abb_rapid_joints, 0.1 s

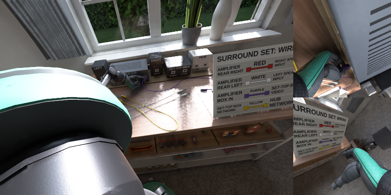R joints 49 -14 -19 107 -13 -114 15, 535 -40 257, 0 0 -100, 100 0 0, 96, tips 15 -12 123, 21 106 124, 4 106 125, -13 107 122, -28 104 102. L joints -6 42 40 78 81 -65 117, 456 616 58, 96 -27 -8, 7 -7 100, 3, tips 15 -40 123, 21 -62 126, 2 -53 123, -10 -42 56, -22 -41 51. Torso joints 224. Base. Head 52 40. Camera 117 67 517, 38 60 -70, 77 -62 -12
T_ROB_R: MoveAbsJ [49.4,-13.6,-19.2,106.6,-12.6,-114.4,15.3], vmax, fine, tool0;
T_ROB_R: g_MoveTo 96.0;
T_ROB_R: Set_thumb [15.0,-12.0,123.1];
T_ROB_R: Set_index [21.1,105.7,124.2];
T_ROB_R: Set_middle [4.0,106.2,125.3];
T_ROB_R: Set_ring [-12.5,106.7,121.6];
T_ROB_R: Set_little [-28.1,104.4,102.2];
T_ROB_L: MoveAbsJ [-5.9,42.1,40.1,77.8,81.0,-65.2,117.3], vmax, fine, tool0;
T_ROB_L: g_MoveTo 2.7;
T_ROB_L: Set_thumb [15.1,-40.0,122.6];
T_ROB_L: Set_index [20.9,-62.5,126.4];
T_ROB_L: Set_middle [2.3,-52.9,123.3];
T_ROB_L: Set_ring [-9.8,-42.2,55.9];
T_ROB_L: Set_little [-21.7,-41.5,51.0];
Set_torso [224.3];
Set_base [0.0,0.0,0.0];
Set_head [51.6,39.7];

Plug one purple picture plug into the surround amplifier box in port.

T_ROB_R: MoveAbsJ [49.4,-13.6,-19.2,106.6,-12.6,-114.4,15.4], vmax, fine, tool0;
T_ROB_L: MoveAbsJ [-6.5,42.3,40.1,78.7,80.2,-65.1,118.0], vmax, fine, tool0;
T_ROB_L: g_MoveTo 0.0;
T_ROB_L: Set_thumb [17.4,-56.5,116.1];
T_ROB_L: Set_index [21.0,-46.0,120.9];
T_ROB_L: Set_middle [5.1,-47.0,120.4];
T_ROB_L: Set_ring [-9.9,-41.3,59.4];
T_ROB_L: Set_little [-21.2,-40.5,53.0];
Set_base [-0.1,-0.1,0.0];
